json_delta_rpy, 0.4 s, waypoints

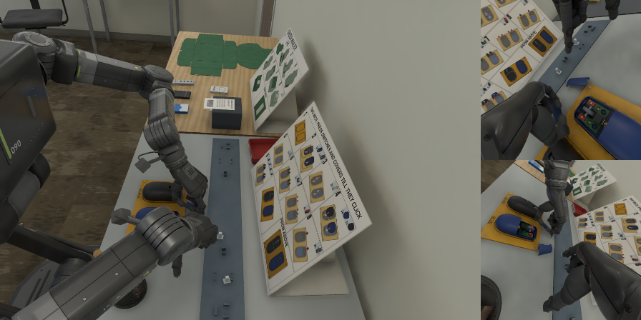R 467 -174 878, 0 1 -100, 38 93 1, 70, tips 15 -12 123, 16 102 125, 7 43 74, -10 40 66, -22 39 59. L 438 -5 817, -13 -5 -99, -90 43 10, 7, tips 18 -31 107, 18 -62 108, 6 -45 63, -10 -43 56, -22 -42 50. Base. Camera 525 -576 1493, 6 76 -65, 100 -2 7

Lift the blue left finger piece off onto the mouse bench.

{"right": {"position": {"x": 0.3, "y": -0.9, "z": 0.2}, "rotation": {"roll": -0.1, "pitch": -0.1, "yaw": -0.1}, "grip": 0.50, "thumb": {"thumb_x": 0.0, "thumb_y": 17.8, "thumb_z": 1.8}, "index": {"index_x": 0.0, "index_y": -11.0, "index_z": 1.0}, "middle": {"middle_x": 0.0, "middle_y": 0.0, "middle_z": 0.1}, "ring": {"ring_x": 0.0, "ring_y": -0.1, "ring_z": 0.0}, "little": {"little_x": 0.2, "little_y": 0.0, "little_z": 0.0}}, "left": {"position": {"x": -0.1, "y": 0.0, "z": 0.4}, "rotation": {"roll": -0.4, "pitch": 0.5, "yaw": 0.3}, "grip": 0.07, "thumb": {"thumb_x": 0.0, "thumb_y": 0.5, "thumb_z": 0.5}, "index": {"index_x": -0.1, "index_y": 0.0, "index_z": 0.0}, "middle": {"middle_x": 0.0, "middle_y": 0.8, "middle_z": 0.8}, "ring": {"ring_x": -0.1, "ring_y": -0.3, "ring_z": -0.1}, "little": {"little_x": 0.7, "little_y": 1.0, "little_z": 0.8}}, "base": {"forward": 0.3, "left": -0.1, "turn_left": 0.0}}
